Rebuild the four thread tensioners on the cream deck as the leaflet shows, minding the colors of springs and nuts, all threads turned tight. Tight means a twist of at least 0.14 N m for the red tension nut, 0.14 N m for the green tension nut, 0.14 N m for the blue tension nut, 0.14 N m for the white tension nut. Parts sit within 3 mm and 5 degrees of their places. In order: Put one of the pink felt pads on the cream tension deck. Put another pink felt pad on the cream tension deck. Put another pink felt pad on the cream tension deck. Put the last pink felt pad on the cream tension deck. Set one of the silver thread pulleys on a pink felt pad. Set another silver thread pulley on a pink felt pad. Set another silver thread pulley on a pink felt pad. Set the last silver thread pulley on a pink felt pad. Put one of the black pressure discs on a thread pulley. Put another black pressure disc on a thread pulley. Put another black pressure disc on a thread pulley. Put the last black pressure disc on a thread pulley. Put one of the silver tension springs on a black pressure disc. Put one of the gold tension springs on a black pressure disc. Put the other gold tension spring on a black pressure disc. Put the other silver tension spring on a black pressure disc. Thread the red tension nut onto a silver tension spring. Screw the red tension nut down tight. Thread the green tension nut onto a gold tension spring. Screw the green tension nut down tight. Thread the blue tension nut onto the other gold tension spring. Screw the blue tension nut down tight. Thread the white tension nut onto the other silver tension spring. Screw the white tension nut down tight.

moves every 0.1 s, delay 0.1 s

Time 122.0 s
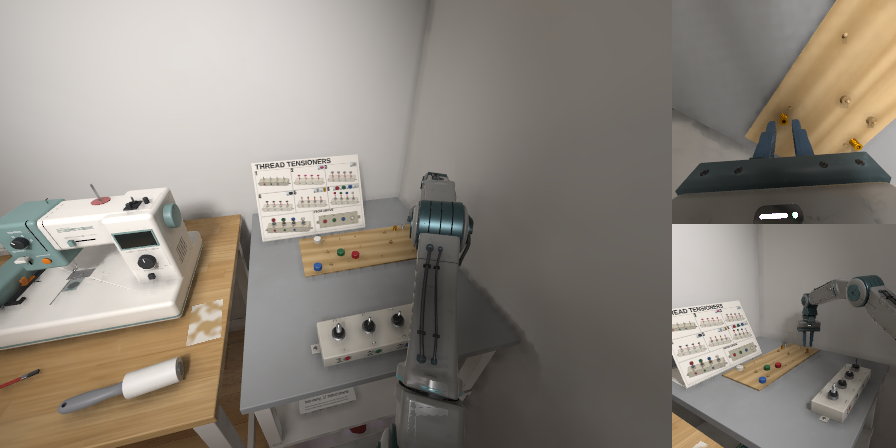C535 R576651434500600500421500561022e547574353

hold
R500508500
R500517500
R500520500
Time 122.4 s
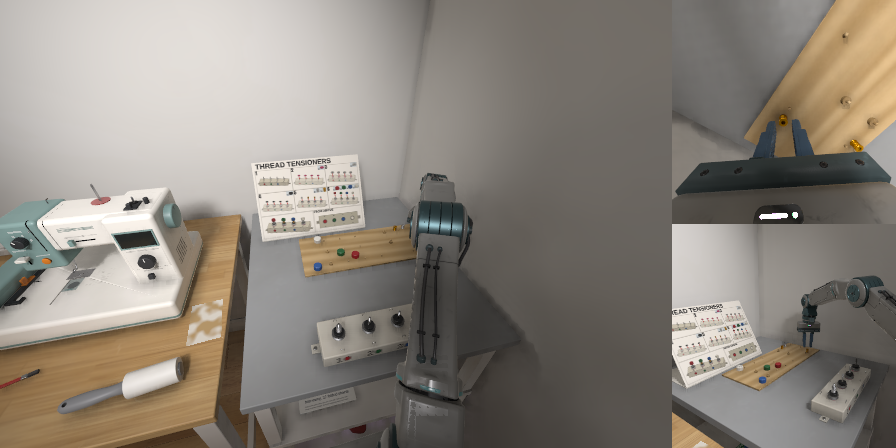C535 R576654434500600500421500561022e547575353

R500515500
R500508500
R500503500
hold
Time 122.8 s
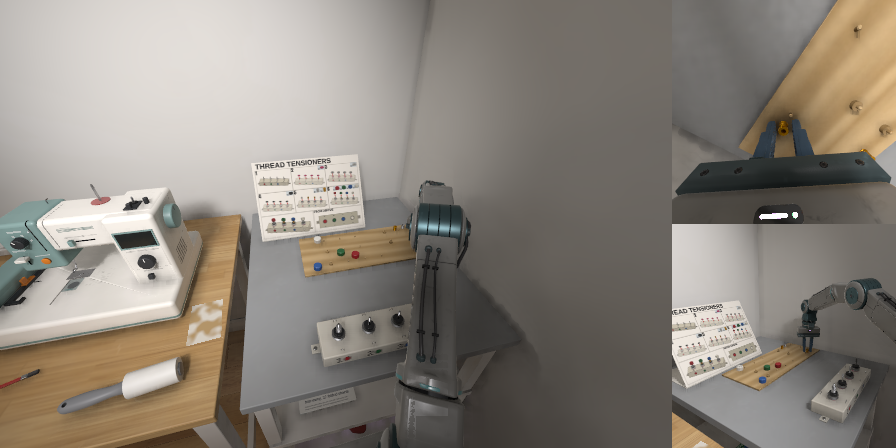C535 R576658434500600500421500561022e547577354

R500500500500500500478
hold
hold
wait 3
R500488500
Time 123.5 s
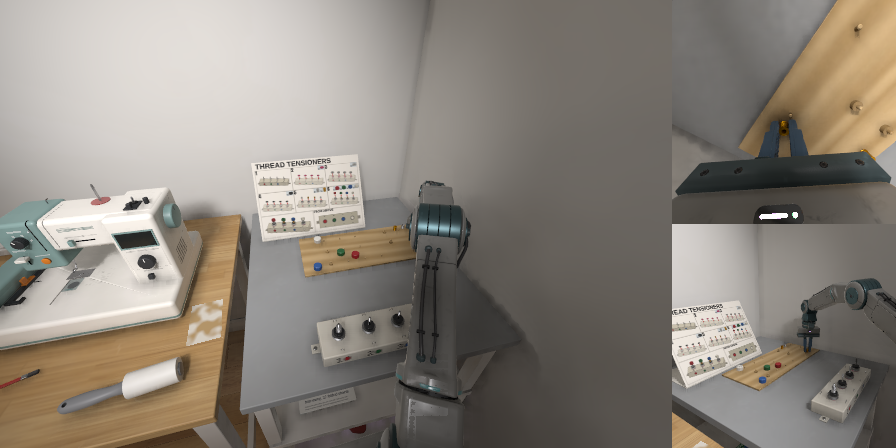C535 R576659434500600500421500561013e547577354

R499477498
R495470492
R489471483
R481473471e489458472
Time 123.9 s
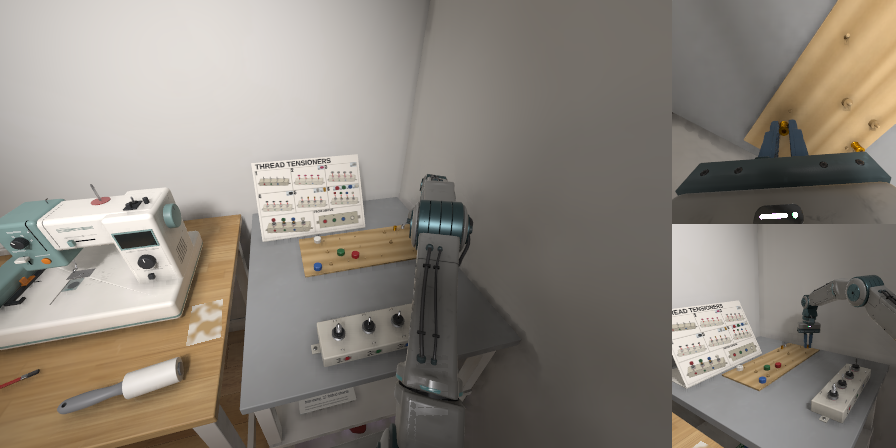C535 R575650432500600500421500561013e545569350

R474475460e485452464
R470479454
R469481453
R470482453
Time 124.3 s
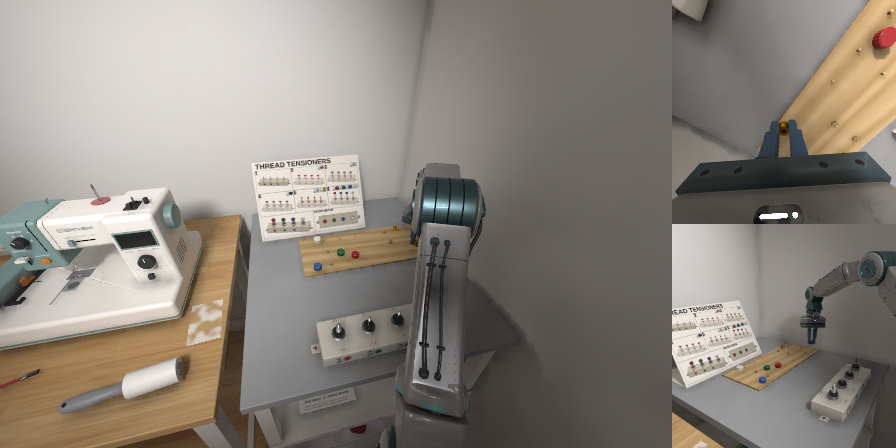C535 R564640416500600501421500561013e538550334

R470482453
R469484453
R469486453499500500500
R469490452
